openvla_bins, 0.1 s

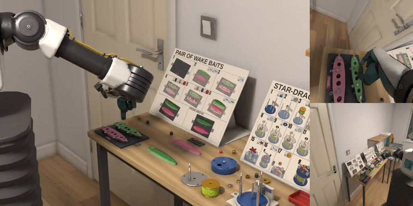R -124 60 1931, 2 93 38, -9 -38 92, 1, tips 18 34 106, 18 56 108, 7 44 66, -10 41 59, -22 40 53. Base. Camera 837, -2 -93 -38

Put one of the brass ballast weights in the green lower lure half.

130 130 126 128 140 133 0 128 127 129 128 128 128 128 128 128 128 128 128 128 128 128 128 128 128
